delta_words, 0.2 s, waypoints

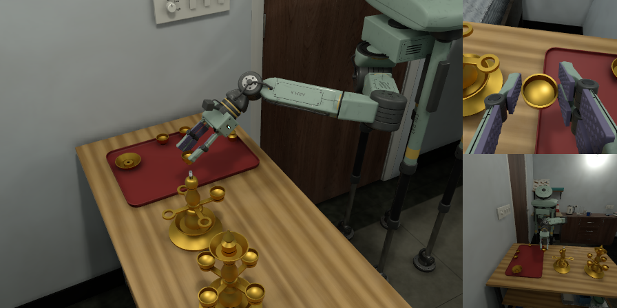R -127 765 1030, -70 58 -41, -54 -6 84, 41. Base. Camera 915, -1 60 80, 100 2 0

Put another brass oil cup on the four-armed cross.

R left 4 up 4 near 55 cw 2 close 12 B500500500
